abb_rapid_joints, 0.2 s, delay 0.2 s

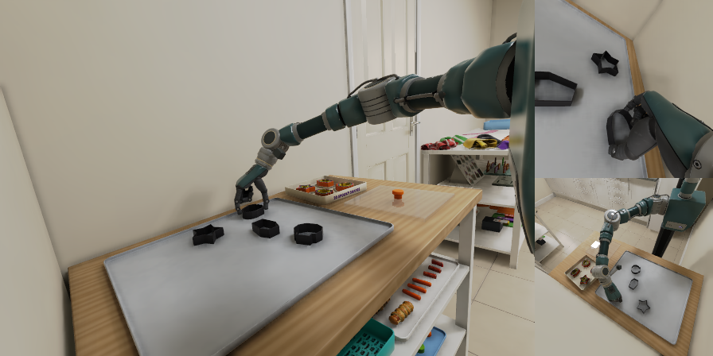R joints 93 40 -113 57 134 -49 -54, 688 -218 890, -1 0 -100, 59 81 0, 47, tips 15 5 124, 15 88 125, 6 44 74, -10 40 66, -22 39 60. Torso joints 661. Base. Camera 128 314 1147, 65 -73 -21, -75 -65 -12
MoveAbsJ [93.3,40.0,-112.7,57.1,134.2,-48.5,-54.3], vmax, fine, tool0;
g_MoveTo 46.5;
Set_thumb [15.3,4.5,124.3];
Set_index [15.3,88.3,125.2];
Set_middle [6.2,43.8,74.1];
Set_ring [-9.7,40.1,65.7];
Set_little [-21.6,38.8,59.5];
Set_torso [661.0];
Set_base [0.0,0.0,0.0];

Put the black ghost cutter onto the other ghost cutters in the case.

MoveAbsJ [93.7,40.0,-112.6,57.1,134.1,-49.0,-54.1], vmax, fine, tool0;
g_MoveTo 30.7;
Set_thumb [16.0,18.2,124.2];
Set_index [15.9,74.5,125.2];
Set_middle [6.2,43.9,68.6];
Set_ring [-9.7,40.2,60.7];
Set_little [-20.4,40.0,56.1];
Set_base [0.0,0.1,0.0];
